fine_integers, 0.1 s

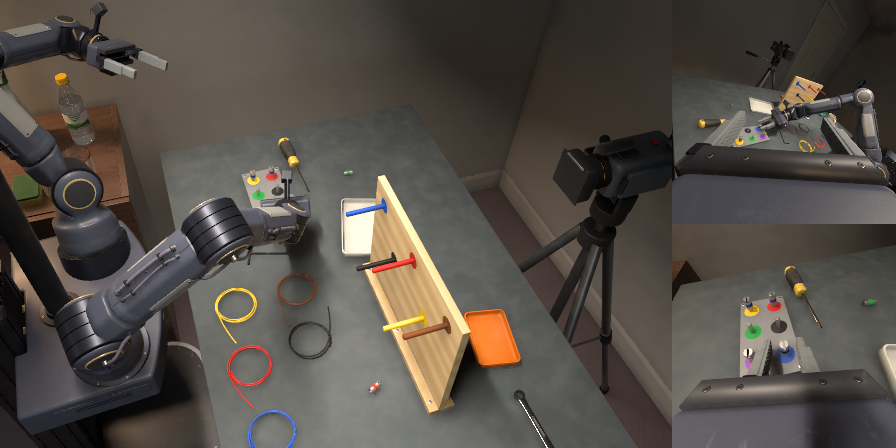R 518 102 44, 17 82 -54, 98 -20 0, 34. L 285 335 328, 70 -70 -12, -61 -69 39, 110. Base. Camera 249 -909 1123, 25 62 -75, 93 -36 2
51780,10249,4384,-18083,-14673,-9810,3437,28536,33483,32813,18867,-3623,14086,11000,0,0,0

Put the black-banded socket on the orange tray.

51722,10423,4062,-18083,-14668,-9818,3437,28528,33472,32815,18862,-3635,14097,11000,-1,0,0
